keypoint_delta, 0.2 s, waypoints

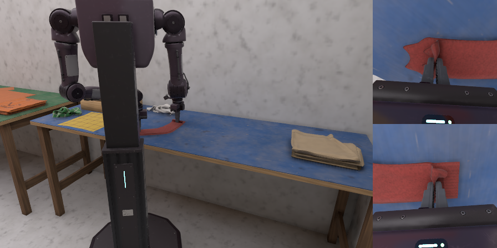R -56 554 1569, 0 100 0, 40 0 92, 3. L -283 553 1399, 0 100 0, 99 0 13, 5. Base. Camera 576, 0 35 94, 100 0 0

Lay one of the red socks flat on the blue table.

R500500500502500505499500496 L499500499505500501496500500 B500500500
